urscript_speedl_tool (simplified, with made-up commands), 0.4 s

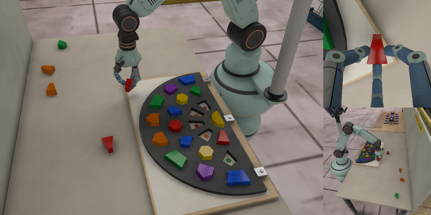R -106 660 845, 0 100 -1, -67 0 75, 27, tips 0 -21 146, 18 11 146, -19 11 146. Base. Camera 742, 2 69 73, 100 -2 0

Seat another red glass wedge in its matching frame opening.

speedl(in_tool([-0.152, -0.229, -0.015, 0.02, 0.01, -0.83]), a=5)
rq_move(233)
set_thumb([0.000, 0.000, 0.000])
set_index([0.000, 0.000, 0.000])
set_middle([0.000, 0.000, 0.000])
set_base([0.000, 0.000, 0.000])
